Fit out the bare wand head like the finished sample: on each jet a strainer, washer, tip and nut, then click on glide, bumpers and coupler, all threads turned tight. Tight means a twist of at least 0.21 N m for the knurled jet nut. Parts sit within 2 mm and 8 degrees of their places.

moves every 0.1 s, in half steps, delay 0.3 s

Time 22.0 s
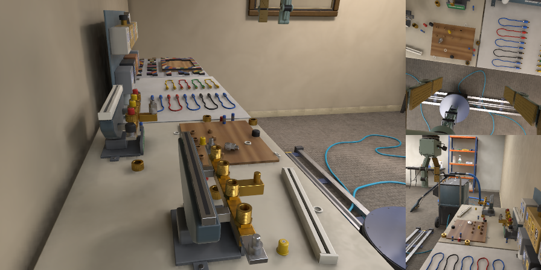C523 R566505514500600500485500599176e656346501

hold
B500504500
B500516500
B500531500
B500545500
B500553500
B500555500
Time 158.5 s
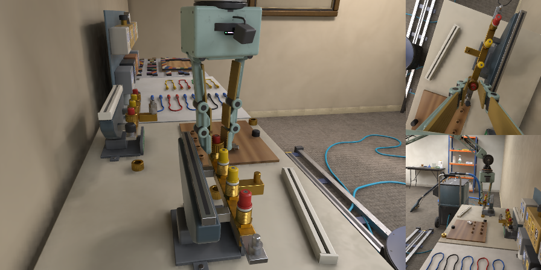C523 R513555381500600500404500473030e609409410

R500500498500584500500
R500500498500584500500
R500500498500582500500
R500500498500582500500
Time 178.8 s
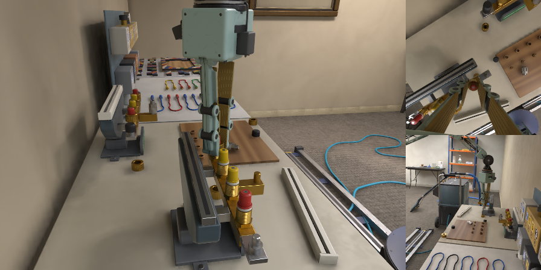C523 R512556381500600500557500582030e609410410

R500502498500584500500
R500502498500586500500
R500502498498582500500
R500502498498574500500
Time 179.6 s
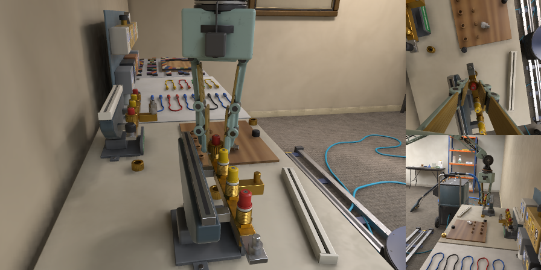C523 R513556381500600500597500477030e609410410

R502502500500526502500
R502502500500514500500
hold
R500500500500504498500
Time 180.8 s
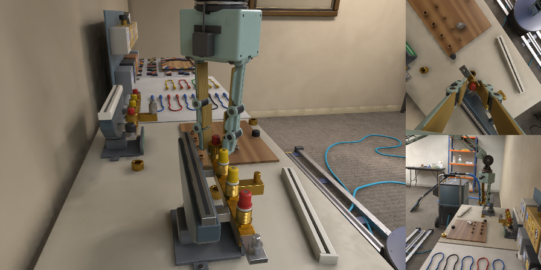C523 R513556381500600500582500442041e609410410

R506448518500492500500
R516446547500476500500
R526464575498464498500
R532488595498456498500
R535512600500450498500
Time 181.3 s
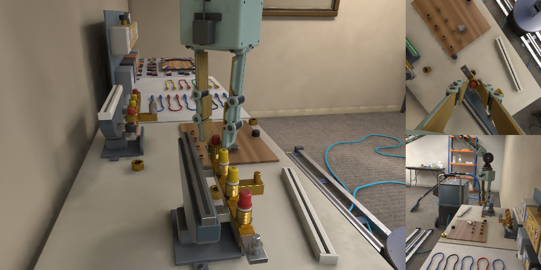C523 R513550382500600500583501444040e611406411

R537522602500446498500
R535522602502442498500
R535524602502438498500
R535524600502438498500
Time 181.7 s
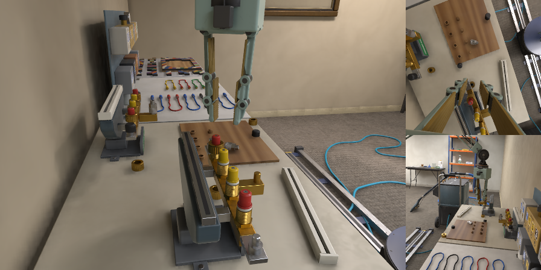C523 R519546400499600499596500472040e615395422

R535522600502436498500
R534524598502436498500
R534524596502436498500
R534524596502436498500
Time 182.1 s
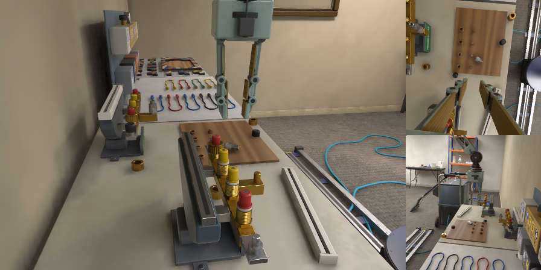C523 R527551421499600499599501515040e616390434

R534524596502436498500
R532524595502436498500
R535524600502434498500
R533522599502436498500
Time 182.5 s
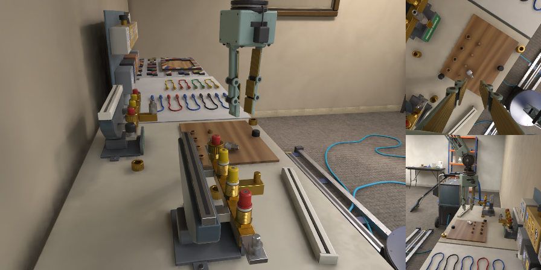C523 R534556441499600499581501558040e617387446

R535524600502438498500
R535524600502442498500
R537526602502444500500
R535526600502448500500
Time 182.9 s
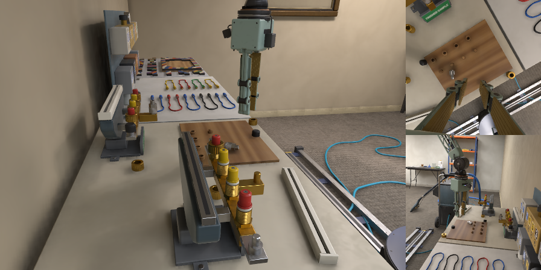C523 R541561462500600499546501589040e617387459

R536526598502454498500
R530526586504462499500
R524526569502474498500
R515522542502486500500
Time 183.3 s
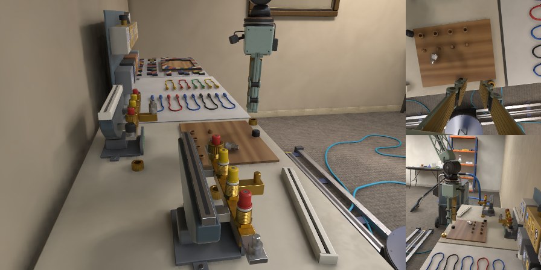C523 R549567483500600499506501600040e618387473

R507520524
R505514507
R502510502504500499500
hold
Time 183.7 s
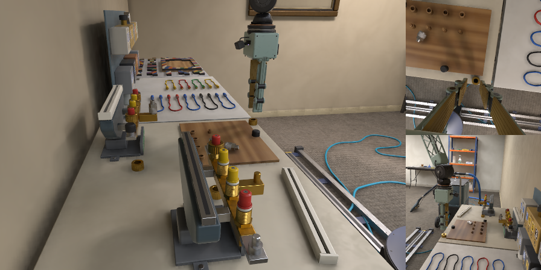C523 R554572498500600498486502599040e619390483

hold
R498500500500500500500
hold
R500504500
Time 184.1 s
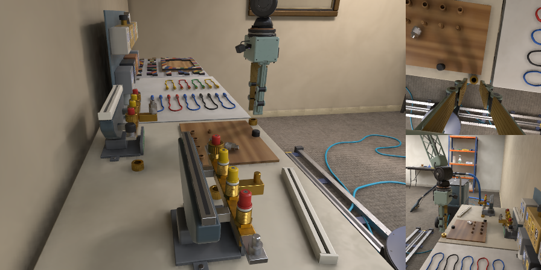C523 R555574499500600500485500599040e618391484

R500520500
R500538502
R498546502
R500542500
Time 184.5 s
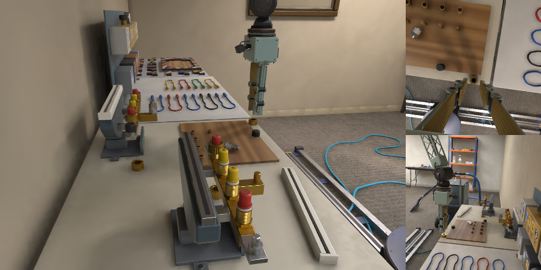C523 R555575499500600500485500599040e618391484

R500528500
R502518500
hold
hold
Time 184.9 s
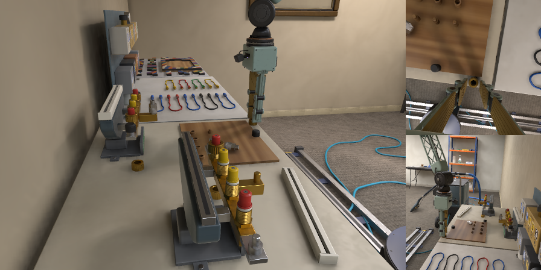C523 R554583499501600500485500599040e614398485

hold
hold
R498502500500500500482
hold
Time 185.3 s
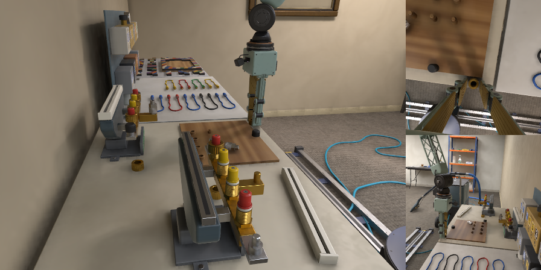C523 R555585499500600500485500599040e613399485

R500500500
hold
hold
hold
R498496498500500500491
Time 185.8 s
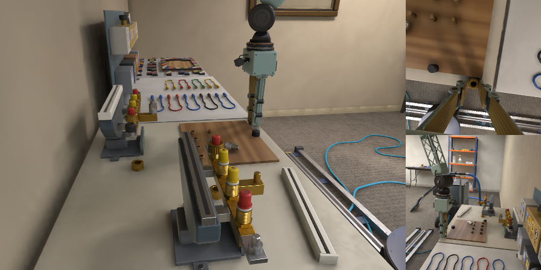C523 R554585499500600500485500599031e613399485

R496478489
R493460474
R485452446
R477454419
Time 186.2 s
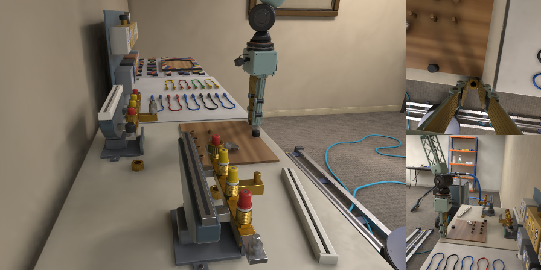C523 R554585499500600500485500599030e613399485

R472460402
R469464397
R470466395
R470466393
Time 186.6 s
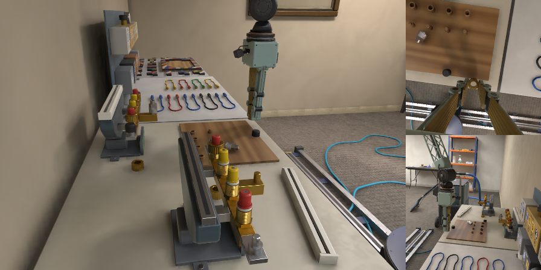C523 R551576489500600500485500599030e615393477

R470466393
R470470393
R470468393
R468468395
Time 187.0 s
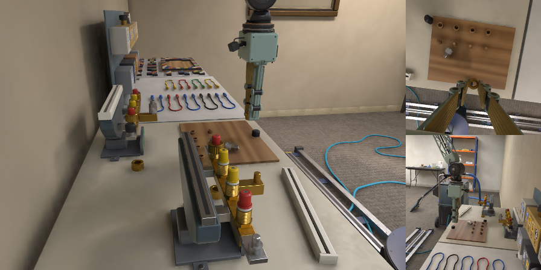C523 R545569467500600501485499599030e615390461

R468468395
R470468395
R470466393
R468466393
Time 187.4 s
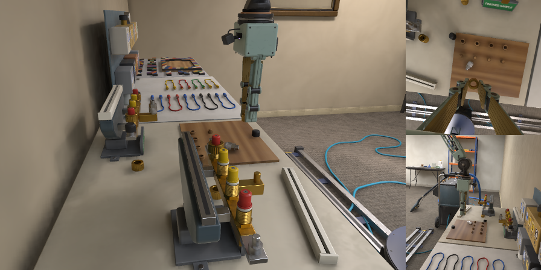C523 R539562444500600501485499599030e616388447

R470468393
R470470395
R470468395
R470468393
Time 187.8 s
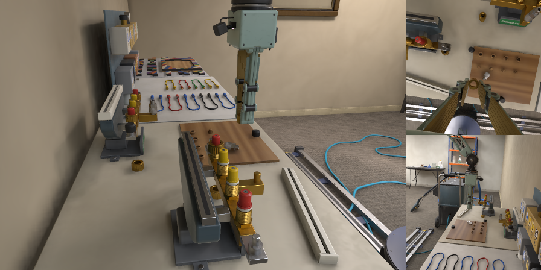C523 R532555422501600501485499599030e617389433

R470468393
R470468393
R468470393
R470472395
